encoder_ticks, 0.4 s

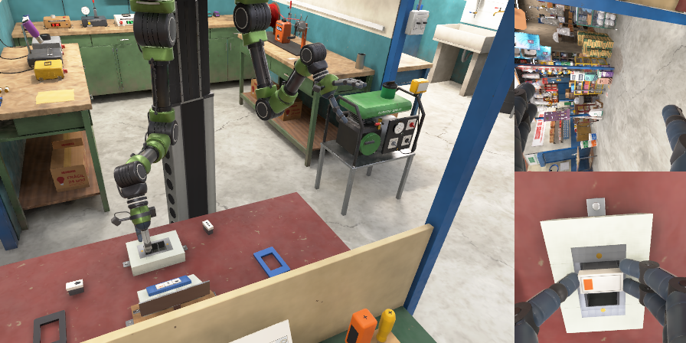R joints 46 -1 101 21 -67 147, 406 -507 73, -1 2 -100, -96 27 1, 40, tips 0 -29 145, 12 28 146, -12 29 147. L joints 0 16 134 0 -115 0, 621 219 451, 97 0 -26, -26 0 -97, 126, tips 0 75 145, 12 -74 147, -12 -74 147. Torso joints 769. Base. Camera 1279 -858 921, -61 59 -54, 67 74 4
2576,2036,3199,2291,1289,3722,40,0,-29,145,12,28,146,-12,29,147,2046,2226,3577,2044,739,2048,126,0,75,145,12,-74,147,-12,-74,147,769,0,0,2048

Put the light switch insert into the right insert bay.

2577,2035,3187,2294,1301,3716,25,0,-23,144,12,25,146,-12,24,146,2046,2226,3577,2044,739,2048,126,0,75,145,12,-74,147,-12,-74,147,769,0,0,2048
